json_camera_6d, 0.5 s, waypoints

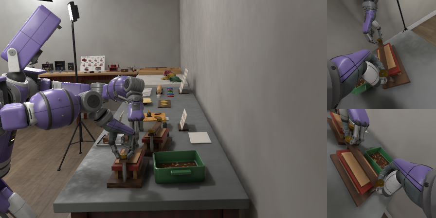R -136 154 1120, 4 98 20, 92 -11 37, 18, tips 16 29 124, 24 63 125, 6 62 124, -10 43 56. L -118 112 1325, 3 98 20, -14 -19 97, 17, tips 16 -30 124, 23 -65 125, 6 -60 124, -10 -43 56. Base. Camera 490, -3 -98 -20
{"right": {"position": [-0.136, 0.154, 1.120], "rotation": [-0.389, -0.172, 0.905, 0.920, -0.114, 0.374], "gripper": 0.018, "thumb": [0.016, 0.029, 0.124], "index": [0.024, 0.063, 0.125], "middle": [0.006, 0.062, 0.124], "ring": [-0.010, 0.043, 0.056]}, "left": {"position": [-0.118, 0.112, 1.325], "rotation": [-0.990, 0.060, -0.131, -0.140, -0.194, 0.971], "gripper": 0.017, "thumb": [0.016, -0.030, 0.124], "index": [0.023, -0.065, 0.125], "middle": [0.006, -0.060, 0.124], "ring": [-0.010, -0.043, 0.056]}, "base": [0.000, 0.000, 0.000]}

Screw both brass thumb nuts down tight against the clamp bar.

{"right": {"position": [-0.135, 0.155, 1.121], "rotation": [-0.389, -0.172, 0.905, 0.920, -0.114, 0.374], "gripper": 0.005, "thumb": [0.016, 0.030, 0.124], "index": [0.024, 0.063, 0.125], "middle": [0.006, 0.062, 0.125], "ring": [-0.010, 0.042, 0.056]}, "left": {"position": [-0.117, 0.113, 1.326], "rotation": [-0.983, 0.068, -0.173, -0.183, -0.192, 0.964], "gripper": 0.004, "thumb": [0.015, -0.032, 0.124], "index": [0.023, -0.065, 0.125], "middle": [0.006, -0.061, 0.124], "ring": [-0.010, -0.043, 0.056]}, "base": [0.000, 0.000, 0.000]}
